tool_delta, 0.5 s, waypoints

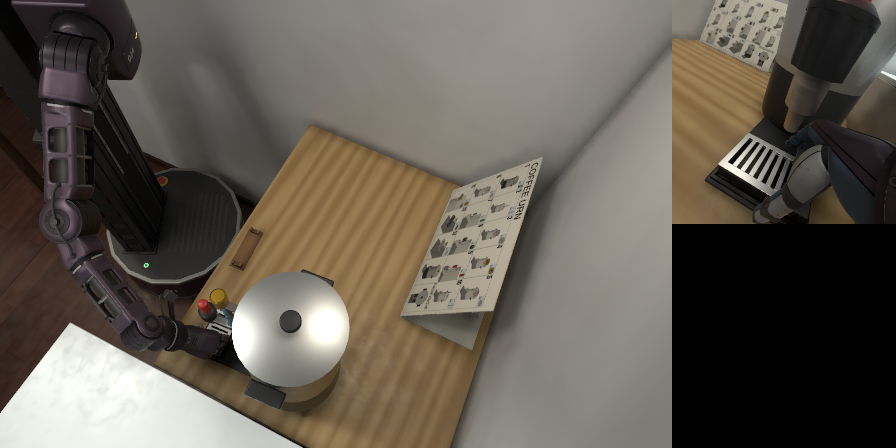R -223 1111 288, 13 93 35, 94 0 -35, 54, tips 13 -6 104, 13 85 105, 5 36 62, -8 34 53, -18 34 48. Base. Camera 1152, 4 88 47, 100 -5 0

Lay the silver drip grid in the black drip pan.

R503455475500500500501t500499500i500500500m500500500r500500503l501499502 B500500500
